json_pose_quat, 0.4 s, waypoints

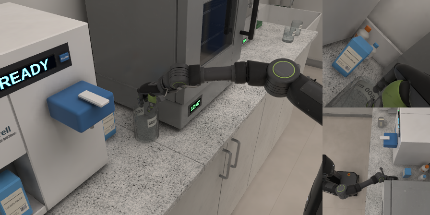R 716 -84 133, 17 -1 -98, 98 -4 17, 9, tips 16 33 113, 19 67 113, 6 50 71, -12 46 64, -26 44 58. Camera 117 624 747, 50 -67 -56, -81 -59 -1
{"arm": {"position": [0.716, -0.084, 0.133], "rotation": [0.063, 0.717, 0.691, 0.060], "gripper": 0.009, "thumb": [0.016, 0.033, 0.113], "index": [0.019, 0.067, 0.113], "middle": [0.006, 0.050, 0.071], "ring": [-0.012, 0.046, 0.064], "little": [-0.026, 0.044, 0.058]}}

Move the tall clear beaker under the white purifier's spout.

{"arm": {"position": [0.721, -0.084, 0.114], "rotation": [0.064, 0.717, 0.691, 0.061], "gripper": 0.027, "thumb": [0.016, 0.019, 0.113], "index": [0.016, 0.081, 0.113]}}
